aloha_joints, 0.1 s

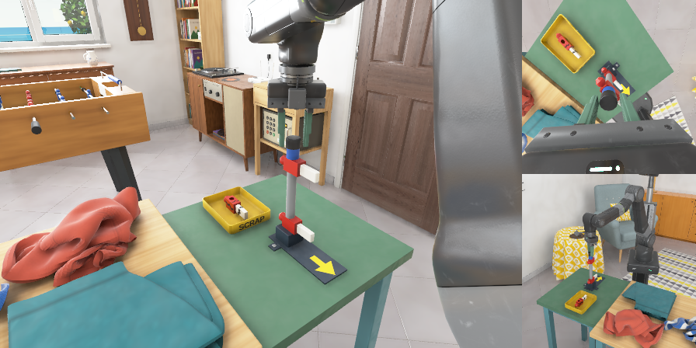R joints 34 36 66 0 78 24, 484 -362 264, 0 0 -100, -84 -54 0, 39. Torso joints 411. Base. Camera 183 185 493, 52 -73 -44, -82 -58 -1
[0.590, 0.620, 1.152, 0.003, 1.367, 0.410, 0.35, 0.411, 0.000, 0.000, 0.000]

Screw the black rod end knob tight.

[0.590, 0.623, 1.147, 0.003, 1.372, -0.070, 0.35, 0.411, 0.000, 0.000, 0.000]
